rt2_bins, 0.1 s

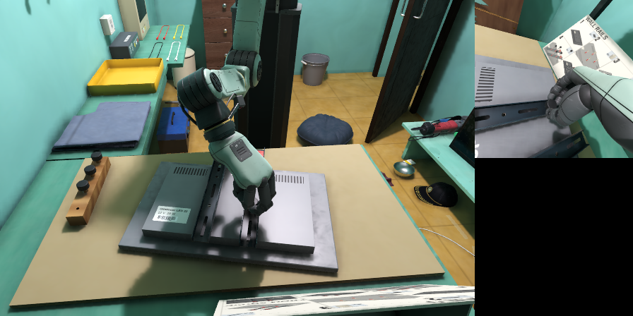R 669 75 105, 0 0 -100, 56 83 0, 17, tips 19 38 148, 31 75 150, 8 74 148, -14 48 76. Base. Camera 1128 142 595, -76 -16 -62, -20 98 -1

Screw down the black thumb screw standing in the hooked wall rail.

0 128 129 128 129 128 99 250 128 126 129 128 129 128 128 128 128 128 128 128 128 128 128
